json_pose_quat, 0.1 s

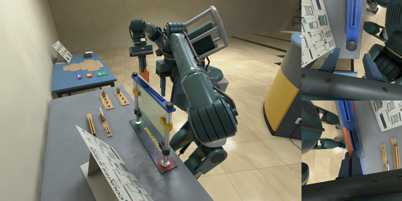R 311 -51 444, -10 22 -97, 93 37 -1, 3. L 217 200 445, -1 1 -100, -98 -22 1, 54. Base. Camera 340 710 721, -7 -85 -52, -100 9 0
{"right": {"position": [0.311, -0.051, 0.444], "rotation": [0.103, -0.556, -0.822, -0.066], "gripper": 0.003}, "left": {"position": [0.217, 0.200, 0.445], "rotation": [0.000, 0.780, -0.626, -0.004], "gripper": 0.054}, "base": [0.000, 0.000, 0.000]}

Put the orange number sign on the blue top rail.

{"right": {"position": [0.317, -0.049, 0.438], "rotation": [0.088, -0.558, -0.823, -0.059], "gripper": 0.000}, "left": {"rotation": [0.001, 0.781, -0.625, -0.005]}}
